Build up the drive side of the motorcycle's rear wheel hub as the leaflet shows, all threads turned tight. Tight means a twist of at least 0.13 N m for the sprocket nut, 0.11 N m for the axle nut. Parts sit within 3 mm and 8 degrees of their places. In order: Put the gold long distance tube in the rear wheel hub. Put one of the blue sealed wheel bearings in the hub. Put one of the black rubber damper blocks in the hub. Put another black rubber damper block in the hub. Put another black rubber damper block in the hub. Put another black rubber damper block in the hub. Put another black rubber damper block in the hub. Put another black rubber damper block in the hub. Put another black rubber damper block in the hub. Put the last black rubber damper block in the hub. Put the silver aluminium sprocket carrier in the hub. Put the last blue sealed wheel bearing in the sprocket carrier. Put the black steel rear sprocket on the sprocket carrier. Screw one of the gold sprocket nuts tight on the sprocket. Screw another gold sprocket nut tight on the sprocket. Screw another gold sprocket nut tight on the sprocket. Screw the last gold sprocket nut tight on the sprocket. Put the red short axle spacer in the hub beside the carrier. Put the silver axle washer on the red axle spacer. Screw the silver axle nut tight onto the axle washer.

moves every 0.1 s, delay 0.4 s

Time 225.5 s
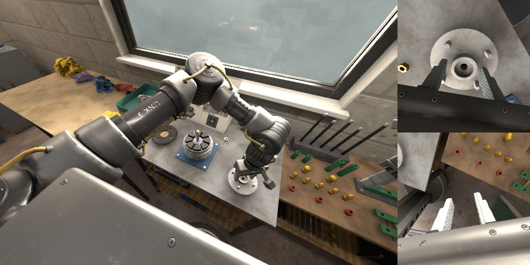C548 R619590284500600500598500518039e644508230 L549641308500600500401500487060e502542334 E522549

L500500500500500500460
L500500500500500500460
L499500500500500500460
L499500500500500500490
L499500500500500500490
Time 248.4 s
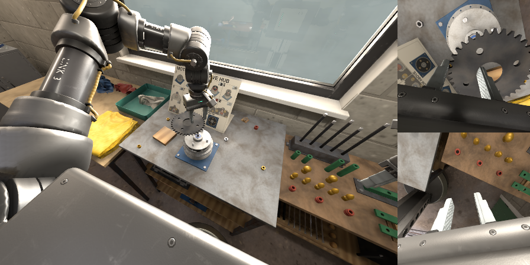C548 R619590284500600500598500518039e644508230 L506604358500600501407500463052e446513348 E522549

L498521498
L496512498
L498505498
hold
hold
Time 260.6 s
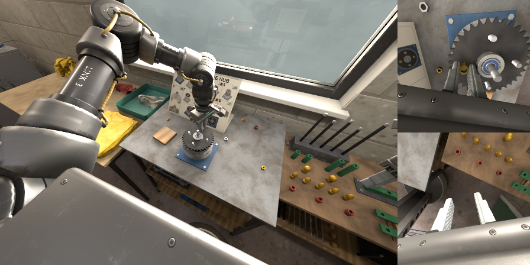C548 R619590285500600500598500518039e644508230 L505619361499600500417499445017e452519350 E522549

L500500500499562500500e498505502
L500500500499562500500
L500500500499562500500
L500500500500562500500e500500500
L500500500500562500500
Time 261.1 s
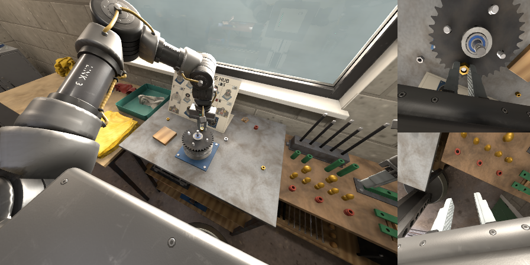C548 R619590285500600500598500518039e644508230 L505619361500600500416499555016e452519350 E522549

L500500500500563500500e498505502
L500500500500562500500
L500500500500563500500e499502501
L500500500500562500500
L500500500500562500500
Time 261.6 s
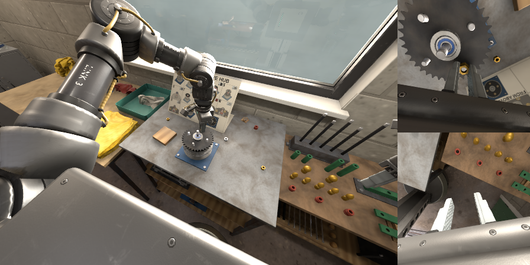C548 R619590284500600500598500518039e644508230 L505619361500600500495500600016e452519350 E522549

L500500500500562500500
L500500500500559500500
L500500500500541500500
L500500500500520500510
L500500500500506500506
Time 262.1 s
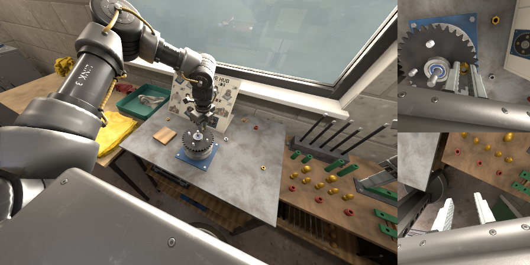C548 R619590285500600500598500518039e644508230 L505620361500600500585500553016e453517349 E522549

hold
hold
L500500500500496500500
L500500500500476500500
L500500501500453500500
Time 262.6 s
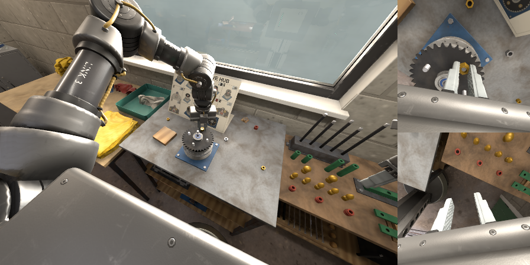C548 R619590284500600500598500518039e644508230 L505620361500600500600500507022e454516348 E522549

L500500501500439500500
L500500501500436500500
L500500500500436500500
L500500499500436500500
L500500499500436500500
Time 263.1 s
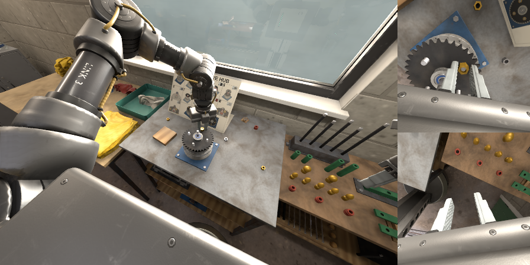C548 R619590285500600500598500518039e644508230 L505620361500600500589500546022e452519350 E522549

L500500500500436500500e496509503
L500500500500436500500
L499500500500437500500
L500500500500437500500
L500500500500436500500e499505501
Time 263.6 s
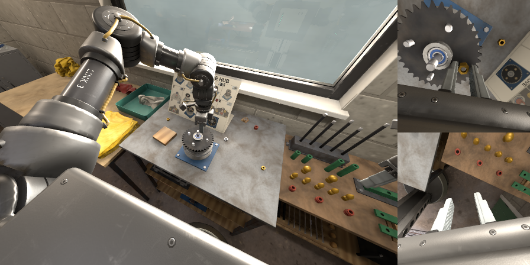C548 R619590284500600500598500518039e644508230 L505620361500600500500500600022e450525352 E522549

L500500500500436500500e502498499
L500500500500437500500
L500499499500436500500e500500500
L500500499500435500500e501500500
L500500500500436500500
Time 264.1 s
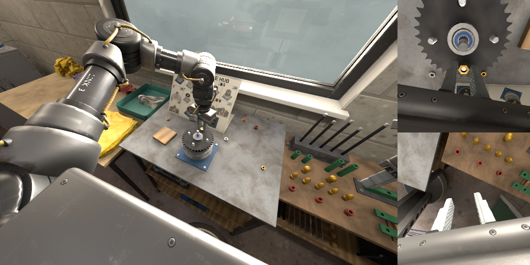C548 R619590284500600500598500518039e644508230 L505619361500600500412500547022e449528353 E522549

L500500500500436500500e501499500
L499500500500437500500
L500499500500437501500e501501500
L500501499500436500500e502498499
L500500500500436500500
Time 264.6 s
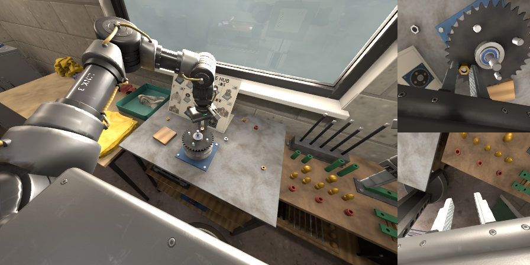C548 R619590285500600500598500518039e644508230 L505619361500600500417500444022e448528353 E522549

L499499500500436500500e499499500
L500500500500440500500e501499500
L500500501500458500500
L500500500500479500478
hold
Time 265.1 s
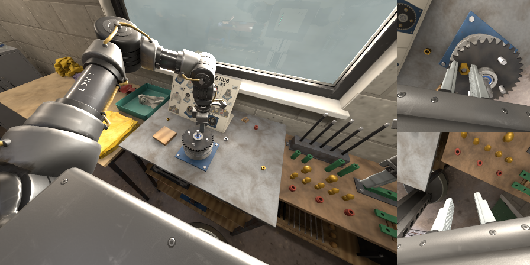C548 R619590285500600500598500518039e644508230 L505619361500600500521500402022e448528353 E522549

hold
hold
hold
hold
L500500500500524500500
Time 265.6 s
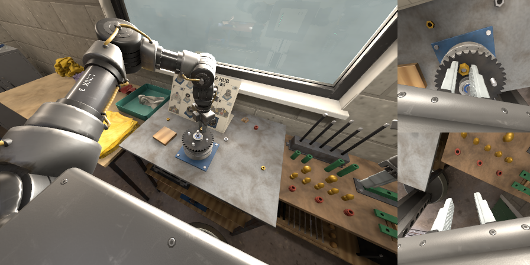C548 R619591284500600500598500518039e644508230 L505620361500600500557500417017e448528353 E522549

L500500500500548500500e503490497
L500500500500562500500
L500500500500564500500
L500500500500564500500e504488496
L500500500500564500500
L500500501500564500500
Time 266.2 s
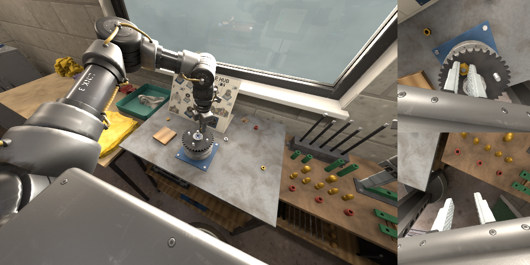C548 R619590285500600500598500518039e644508230 L505620361500600500520500402016e449525352 E522549

L500500501500564500500e504489496
L500500501500564500500e503494498
L500500501500563500500
L500500501500564500500e500500500
L500500501500564500500e500501500
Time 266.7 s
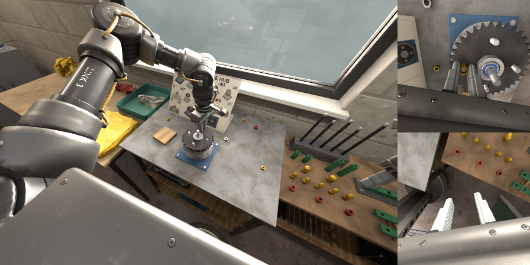C548 R619590285500600500598500518039e644508230 L505619361500600500422500437016e451520350 E522549

L500500501500565500500
L501500501500564500500e501500500
L501500501500564500500
L501500501500564500500e500502501
L501500501500564500500
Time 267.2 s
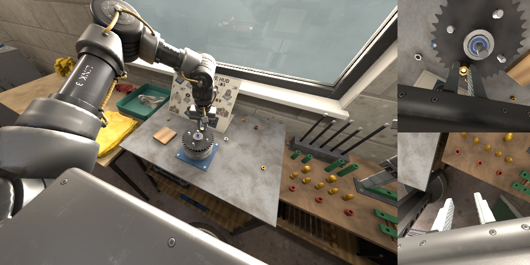C548 R619590284500600500598500518039e644508230 L505620361500600500408500539016e452519350 E522549

L501500501500563500500e500501500
L501500500500563500500e500501500
L501500500500563500500
L501500500500565500500e500502501
L501500500500564500500
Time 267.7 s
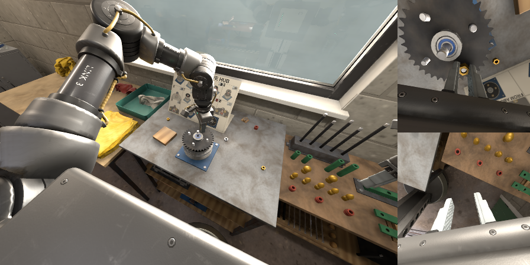C548 R619590285500600500598500518039e645508230 L504620361500600500491500600016e452519350 E522549

L501500500500564500500
L501500500500561500500
L501500499500542500500
L501500499500520500510
L501500499500506500506
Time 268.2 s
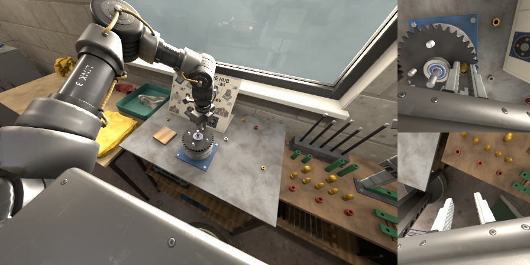C548 R619590284500600500598500518039e645508230 L505620361500600500583500555016e452518349 E522549

hold
hold
L499500500500496500500
L499500501500476500500
L499500501500453500500
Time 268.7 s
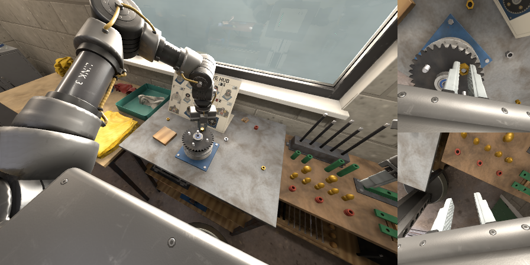C548 R619590284500600500598500518039e645508230 L505620361500600500600500508026e454517349 E522549

L500500500500439500500
L500500500500436500500
L500500500500435500500
L500500500500436500500e497509503
L500500499500436500500
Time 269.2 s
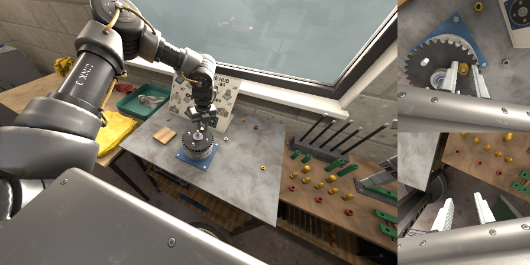C548 R619590284500600500598500518039e644508230 L505620361500600500588500547022e452520350 E522549

L500500499500437500500
L499500500500437500500
L499500501500436500500
L500500500500436500500
L500500500501436500500e500500500
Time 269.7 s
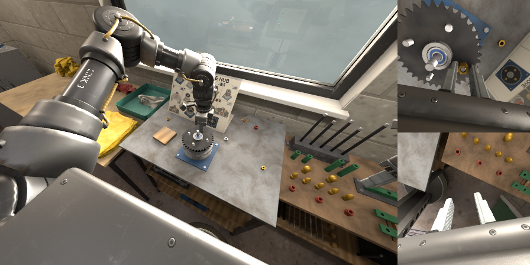C548 R619590284500600500598500518039e644508230 L505620361500600500499500600022e450525352 E522549

L500500500501436500500
L500499500500436500500e500500500
L500500499500437500500e500499500
L499500500500436500500e501497499
L500500500500436500500e502497499
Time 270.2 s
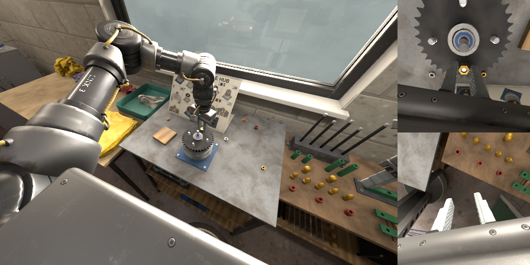C548 R619590284500600500598500518039e644508230 L505620361500600500411500546022e449528353 E522549

L500500499500435500500e500500500
L501499500500435500500
L500500499500436500500e500501500
L500500500500436500500e501497499
L499500500500436500500
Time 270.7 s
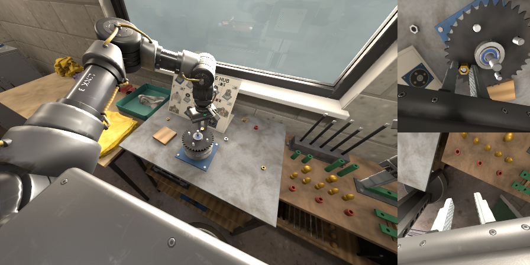C548 R619590284500600500598500518039e644508230 L505620361500600500417500444022e449528353 E522549

L500500500500436500500e500499500
L500500500500439500500
L500499500500459500500e500499500
L500500499500480500478
L499500500500494500500
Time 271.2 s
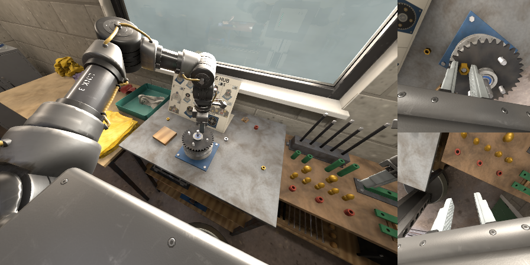C548 R619590285500600500598500518039e644508230 L505620361500600500511500401022e448529353 E522549

hold
hold
hold
hold
L500500500500524500500
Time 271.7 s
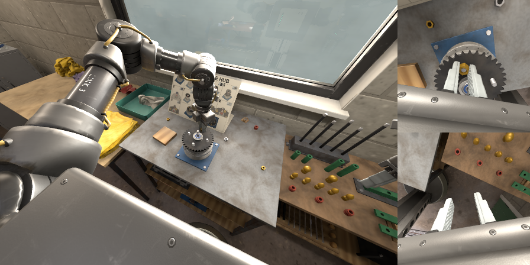C548 R619590284500600500598500518039e644508230 L505620361500600500557500418016e448529353 E522549

L500500500500548500500e504490497
L500500500500563500500
L500500500500564500500
L500500500500564500500
L500500500500564500500e505488496
L500500501500565500500
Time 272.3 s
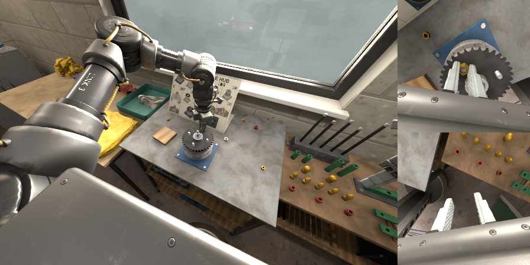C548 R619590285500600500598500518039e644508230 L505620361500600500510500400016e449526352 E522549

L500500501500565500500
L500500501500564500500
L500500501500564500500
L500500501500564500500e503495498
L500500501500564500500e499502501
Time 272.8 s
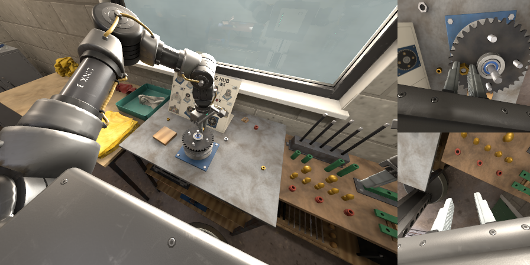C548 R619590285500600500598500518039e644508230 L505620361500600500416500445016e451521351 E522549

L500500501500564500500
L501500501500565500500e500503501
L501500501500564500500
L501500501500563500500
L501500501500564500500e500500500
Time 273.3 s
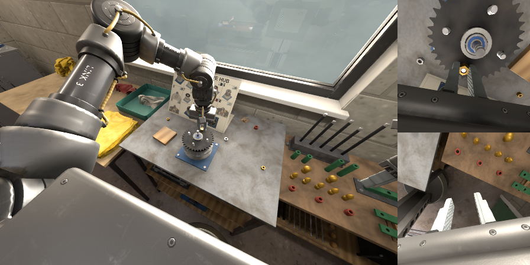C548 R619590285500600500598500518039e644508230 L505620361500600500418500558016e452520350 E522549

L501500501500564500500
L501500500500564500500e498503501
L501500500500564500500
L501500500499564500500e499502501
L501500500499564500500e499502501
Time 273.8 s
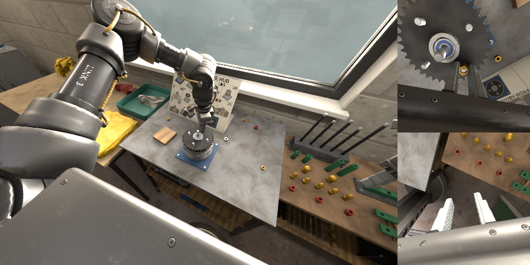C548 R619590285500600500598500518039e644508230 L504620361499600500501500600016e452519350 E522549

L501500500499565500500
L501500500500561500500
L501500500500542500500
L501500500500520500510
L500500500500506500506
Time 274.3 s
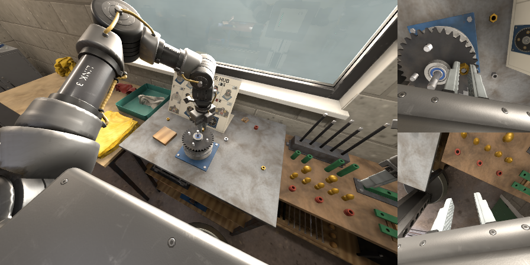C548 R619590284500600500598500518039e645508230 L505620361500600500589500545016e452519350 E522549

hold
hold
hold
hold
hold
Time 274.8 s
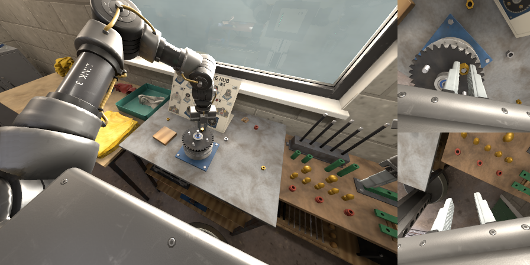C548 R619590284500600500598500518039e644508230 L505620361500600500600500508016e453517349 E522549

hold
L500500499500496500500
L500500499500476500500
L500500500500453500500
L500500501500440500500
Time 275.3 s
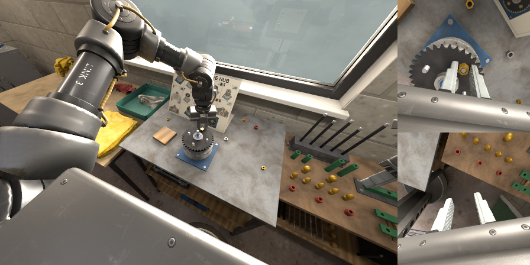C548 R619590284500600500598500518039e644508230 L505620361500600500600500508022e453517349 E522549

L500500500500437500500
L499500500500436500500e496508503
L500500500500436500500
L500500500500435500500
L500500499500436500500
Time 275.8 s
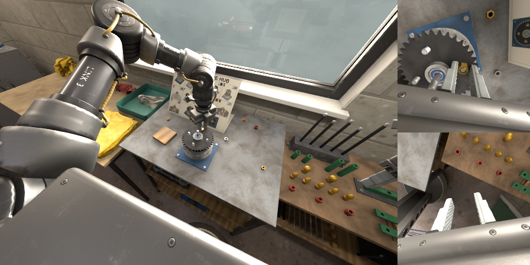C548 R619590284500600500598500518039e644508230 L505620361500600500569500573022e451522351 E522549

L500500500501436500500
L500500500501437500500
L500500500500436500500e498507502
L500500500500436500500e500499500
L500500500500436500500
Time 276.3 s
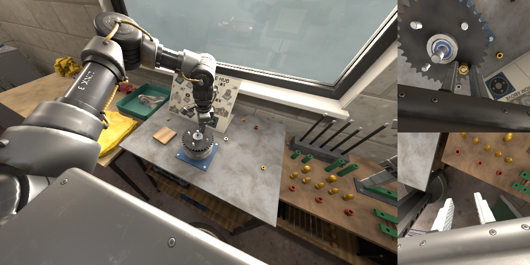C548 R619590284500600500598500518039e644508230 L505620361500600500468500595022e449527352 E522549

L500500499500437500500e501497499
L500500499500436500500e501497499
L499499500500436500500
L500500500500437500500e500500500
L500500500500436500500
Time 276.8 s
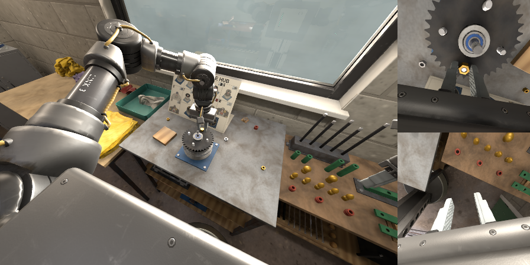C548 R619590284500600500598500518039e644508230 L505620361500600500401500516022e448529353 E522549

L500499500500436500500e501500500
L500500499500436500500e500499500
L499500500500436500500
L500500500500436500500e500501500
L500500500500436500500e501498499
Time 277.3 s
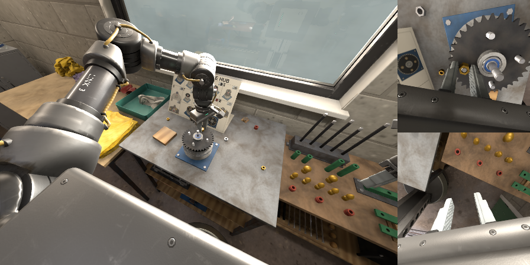C548 R619590284500600500598500518039e644508230 L505620361500600500440500420022e448529353 E522549

L500500501500440500500
L500500500500458500500
L500500500500479500478
hold
hold
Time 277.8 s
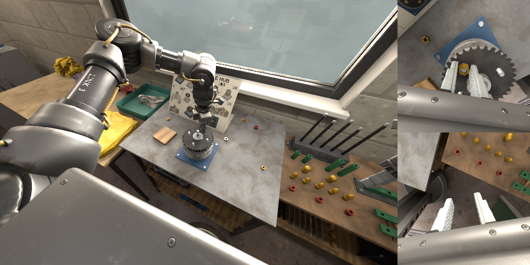C548 R619590284500600500598500518039e644508230 L505620361500600500541500409022e448528353 E522549

hold
hold
hold
L500500500500524500500e503492498
L500500500500548500500
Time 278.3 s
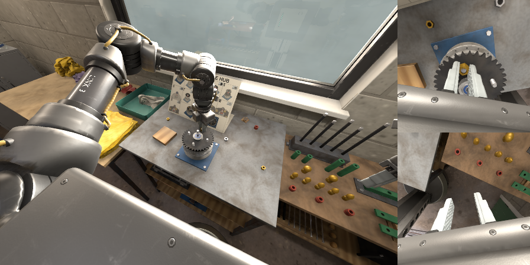C548 R619590285500600500598500518039e644508230 L505620361500600500557500418016e448530353 E522549

L500500500500562500500
L500500500500563500500
L500500500500564500500e505487496
L500500500500564500500
L500500500500563500500
L500500501500564500500
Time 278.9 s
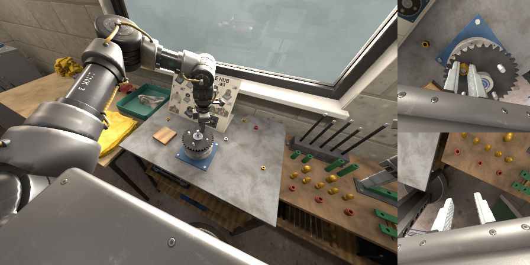C548 R619590285500600500598500518039e644508230 L505620361500600500489500401016e449526352 E522549

L500500501500565500500e507487495
L500500501500564500500e504492497
L500500501501564500500
L500500501501563500500e500500500
L501500501500564500500e499502501
